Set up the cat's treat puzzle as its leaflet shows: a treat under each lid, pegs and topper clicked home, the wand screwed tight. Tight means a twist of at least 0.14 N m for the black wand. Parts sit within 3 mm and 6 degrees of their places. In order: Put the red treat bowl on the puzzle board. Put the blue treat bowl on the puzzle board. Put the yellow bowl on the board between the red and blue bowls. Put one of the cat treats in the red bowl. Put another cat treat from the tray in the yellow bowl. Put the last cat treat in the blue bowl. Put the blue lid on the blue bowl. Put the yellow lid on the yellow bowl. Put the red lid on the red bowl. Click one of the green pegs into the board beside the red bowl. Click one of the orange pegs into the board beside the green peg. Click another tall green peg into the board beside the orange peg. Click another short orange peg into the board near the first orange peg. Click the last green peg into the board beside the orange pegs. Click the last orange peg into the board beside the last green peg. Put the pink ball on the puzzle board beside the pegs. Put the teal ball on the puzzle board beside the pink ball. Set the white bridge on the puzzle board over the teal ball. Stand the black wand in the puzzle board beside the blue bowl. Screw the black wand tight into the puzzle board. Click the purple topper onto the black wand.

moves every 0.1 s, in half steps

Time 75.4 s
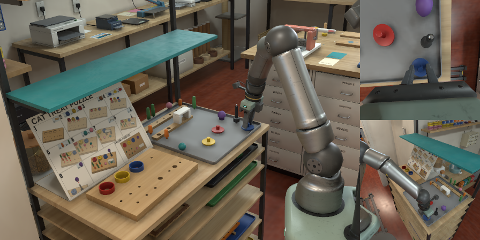C526 R564699640486599510561500579019e577587561

hold
hold
R500498500
R500490500
R502480500
R502472500
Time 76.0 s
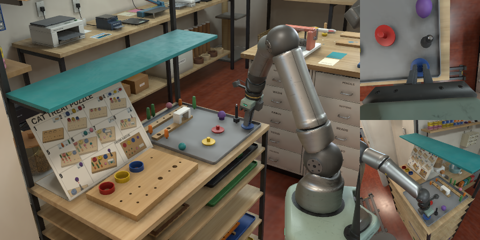C526 R564696640486598511561500579014e578586560

R496466498
R477466485
R455472468
R436476455
R424480449
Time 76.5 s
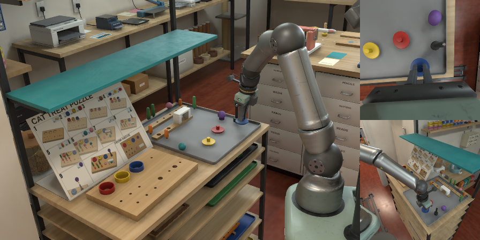C526 R556688634486598511561500579014e579583552

R416484442
R413486440
R411488440
R409492440
R409494438
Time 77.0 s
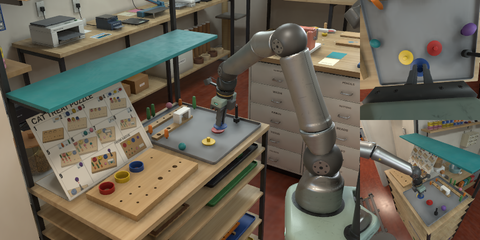C526 R531684617487599511561500579014e578581543

R411494438
R411496438
R411498438
R411498438
R411500440
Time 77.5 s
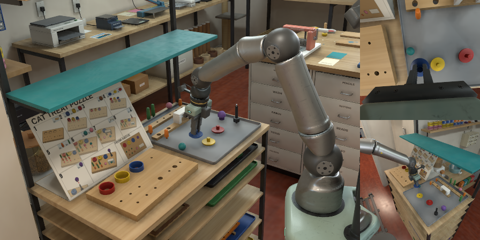C526 R507683600487599511561500579014e571583537

R411502440e455516474
R411502438
R411502438
R411504438
R411506438
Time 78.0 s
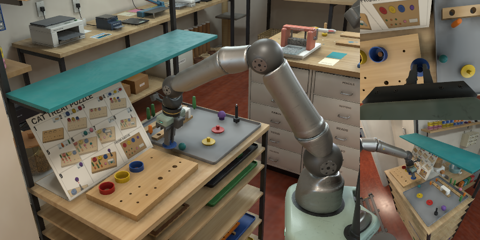C526 R482684583487599511561500579014e558589531

R411508438
R412510442
R416512444
R428512451
R442512459
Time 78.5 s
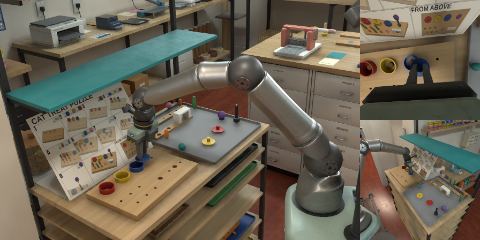C526 R459687567487599511561500579014e544598525

R467506479
hold
hold
hold
R500504500
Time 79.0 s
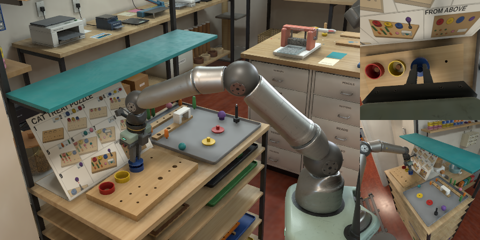C526 R455688565486599511561500579014e541601524

R502506502
R502508502
R500510500
R500512500
R500510500
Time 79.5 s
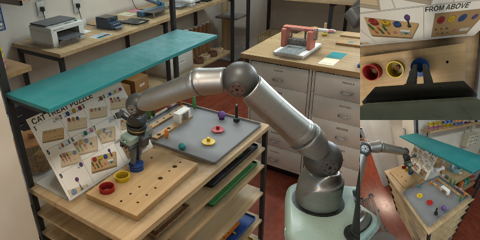C526 R455690565486599511561500579014e541601524

R500506500
hold
hold
R500502500500500500514
R500502500500500500511
hold
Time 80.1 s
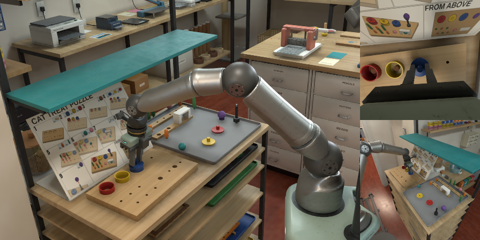C526 R455691565486598511561500579025e540602524

hold
R500492500
R502478500
R514472507
R535476522
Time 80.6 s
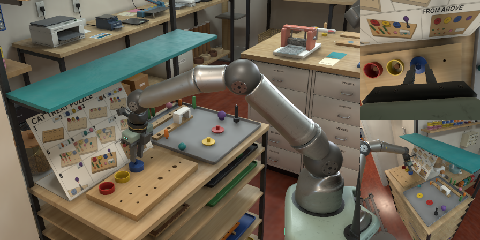C526 R457687566486598511561500579025e542600524

R556484537
R572488549
R582492556
R588496558
R591498560
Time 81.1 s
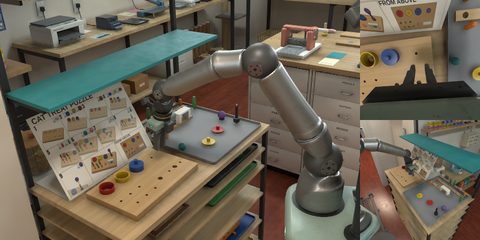C526 R478684580486598511561500579025e555590529

R591500560
R589502562500500500506e541480516
R589506562
R587508562
R587512562
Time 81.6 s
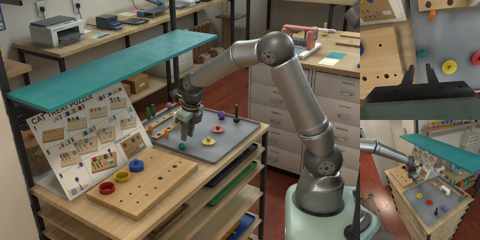C526 R503686597486598511561500579031e567584535

R583518562
R579522560
R568526551
R554528542
R535524530
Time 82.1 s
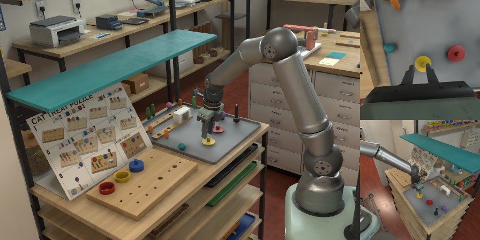C526 R521692611486598510561500579031e571584542

R513512513
hold
hold
hold
R498512500
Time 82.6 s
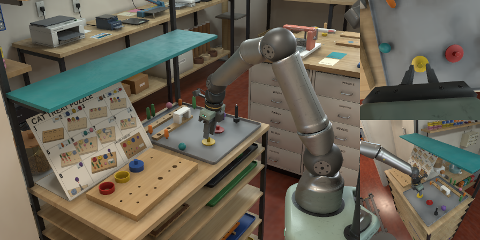C526 R522694612486598511561500579031e571584543

R498522502
R498522502
R498516502
R498510502
R498506502
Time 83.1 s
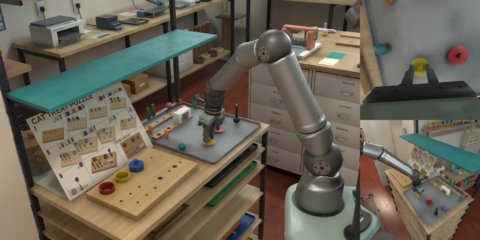C526 R522698613486598511561500579031e568586545

hold
hold
R500500500500500500470
hold
hold
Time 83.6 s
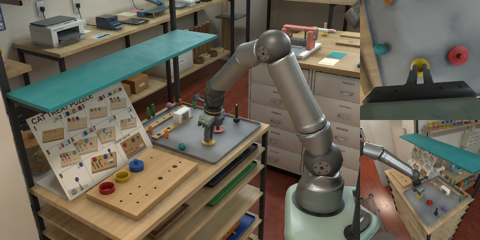C526 R522699613486598511561500579014e568586545

hold
R500498500
R500488500
R498478496
R481472483
R459470466
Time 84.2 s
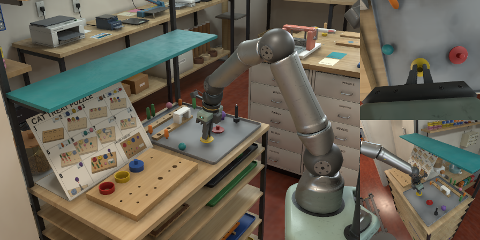C526 R520694611486598511561500579014e569585543

R442470451
R430468443
R423470434
R421472432
R421474432
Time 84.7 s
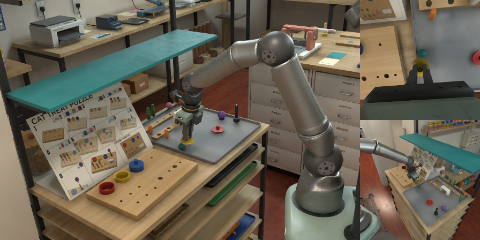C526 R499685593486598511561500579014e567584535

R421474430
R419476430
R419480430
R419484428e463518468
R419486428e459522466
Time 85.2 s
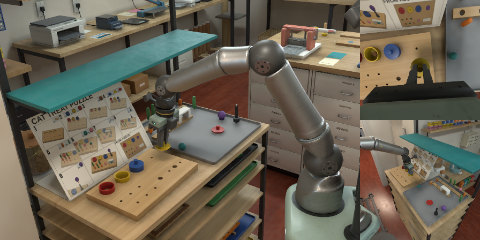C526 R477679574486598511561500579014e559588528

R417492428
R419496430
R421504432
R423514436
R430524447
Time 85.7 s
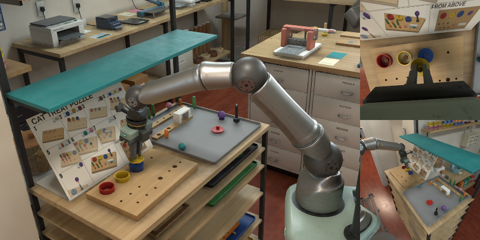C526 R455681555487598511561500579014e546597520

R436530457
R447534470
R461532480
R480518491
R494504498
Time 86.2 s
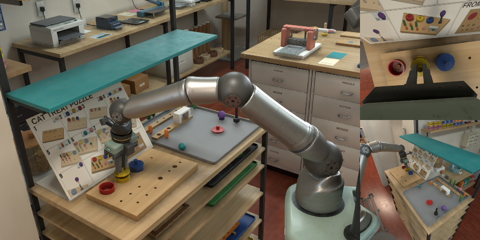C526 R444688549486598511561500579014e536606518

hold
hold
R500504500
R498508502
R498510502
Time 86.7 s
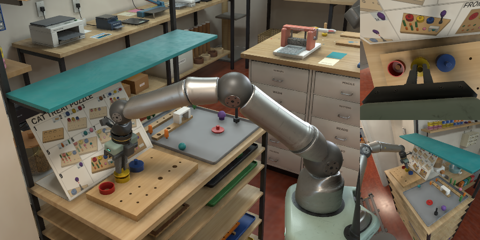C526 R444689549486598511561500579014e536607518

R500510500
R500510498
R500510500
R500508500
hold
hold
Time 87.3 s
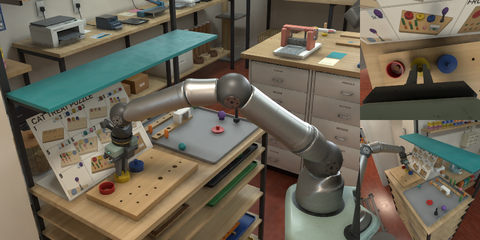C526 R444691549486598511561500579014e535607518

R500502500500500500515
R500502500500500500511
hold
hold
R502492500
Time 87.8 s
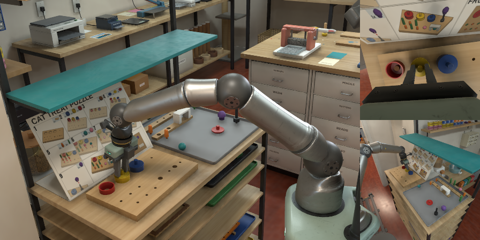C526 R444691549486598511561500579025e535607518

R502478500
R512470509
R529474523
R546480542
R560484557
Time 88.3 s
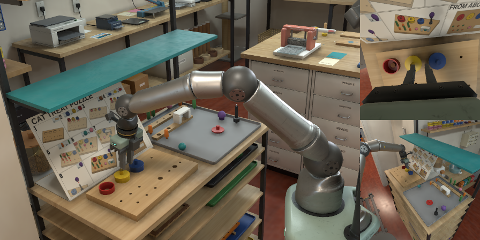C526 R448685553486598511561500579025e540602520

R569488567
R577492572
R579496576
R579498576
R579500576e535476524
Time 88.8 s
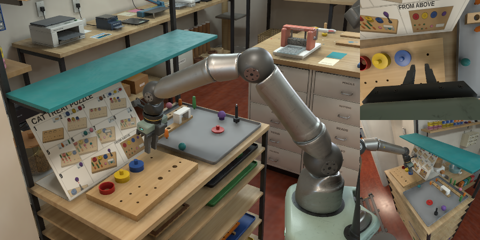C526 R470683574486598511561500579025e553592528

R579502576
R577504575
R579504576
R579504574
R579506574
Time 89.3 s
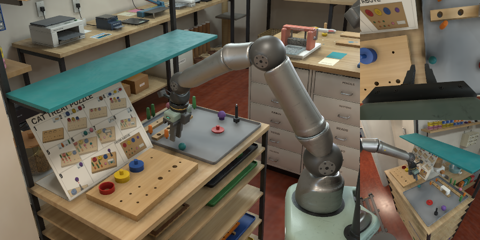C526 R492684595486598511561500579025e562587535

R579506576500500498506
R579508576
R579510574
R577510575
R575512573
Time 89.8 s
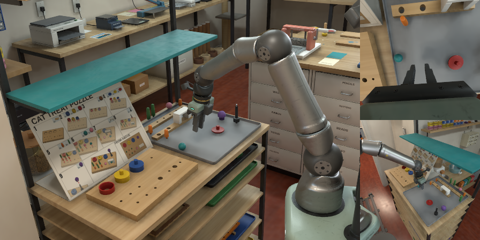C526 R514686616486598511561500579025e568585544

R573514571
R567514567
R557518563
R546522552
R532522541
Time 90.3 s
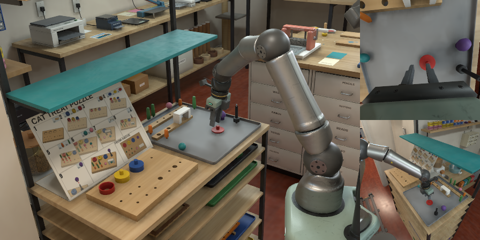C526 R531691633486599510561500579031e569588555

R519516527502500500500e491510516
R507508512e494506504
Re498502500
hold
hold
R498510500
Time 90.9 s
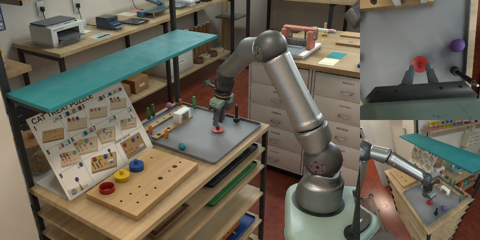C526 R533693637486598511561500579031e568589557

R498522502
R498524502
R498516502
R498510502
R500506500
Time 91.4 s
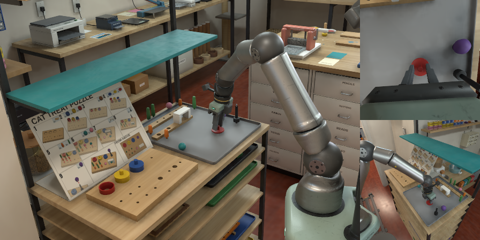C526 R533698637486598511561500579031e566591559

R500504500
hold
R500500500
R500498500500500500470
R500500500
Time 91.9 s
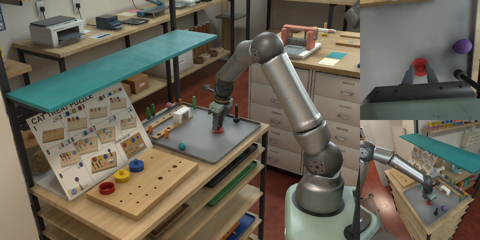C526 R533698637486598511561500579016e566591559

hold
hold
R502498500
R502488500
R498478498
R483474483
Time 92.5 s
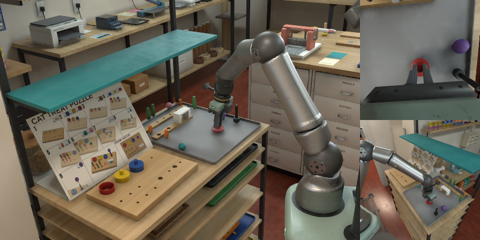C526 R533696637486598511561500579014e567590558

R467472469
R454472452
R443474441
R435474431
R431474427
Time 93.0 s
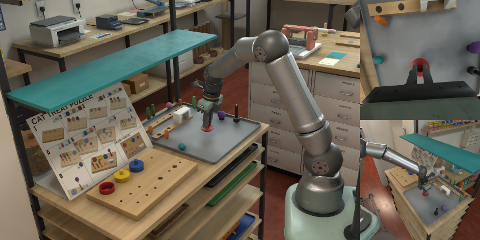C526 R519688623486598511561499579014e567587548

R429474425
R427476423498498500500
R427478423
R425478423
R425480421
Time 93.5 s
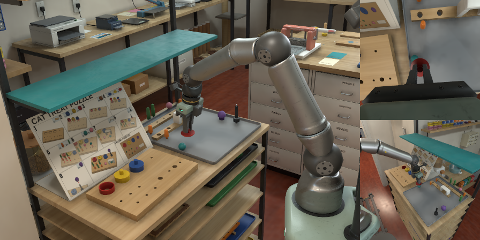C526 R499682602486599511560500580014e566585538

R427482423e480506463
R427484421
R425484421
R427486421
R427488421
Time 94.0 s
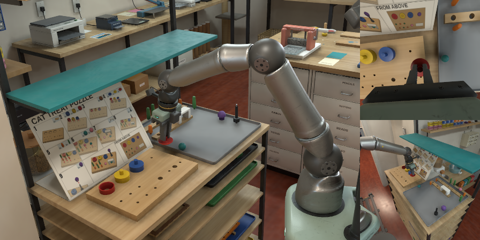C526 R479677580487599511560500580014e559588529

R427492421
R425494421
R425496421
R425500421
R425506423
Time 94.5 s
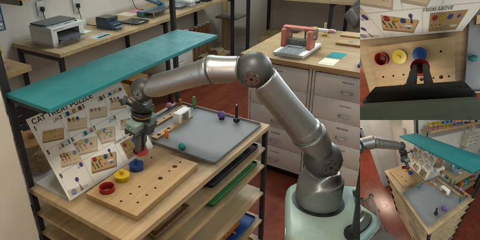C526 R459676558487599511560500580014e549595522

R427512427500500502500
R431518431
R435524435
R440530443
R450536454
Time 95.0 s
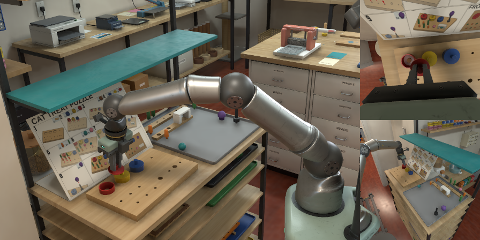C526 R440681539486598511560500580014e536608515

R460534464
R469530473
R485518485
hold
hold
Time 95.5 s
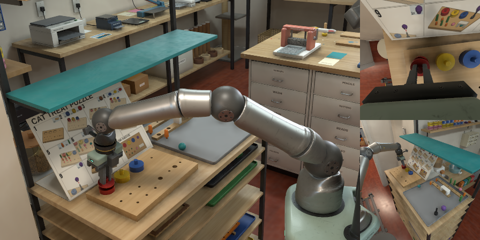C526 R434688533486598511560500580014e530615514

hold
R498506504498500498500
R496510506496500496500
R496512504
R500512502
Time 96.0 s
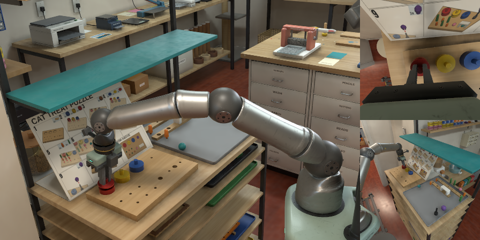C526 R433689534488599509560500580014e528617515

R500512500
R500512500
hold
hold
hold
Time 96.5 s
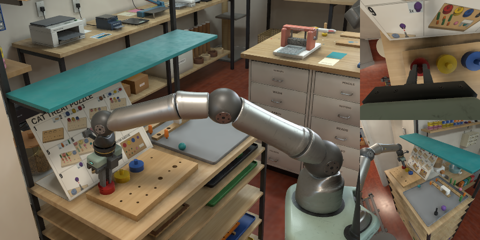C526 R433691534488599509560500580014e528617515

R500504500500500500515
R500504500500500500511
hold
hold
R500492500
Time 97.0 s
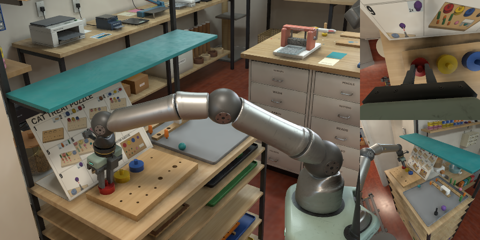C526 R433691534488599509560500580025e528617515

R502478500
R509468514
R522470541
R535478568502498504500e529460515
R544480584504496508500e539450518
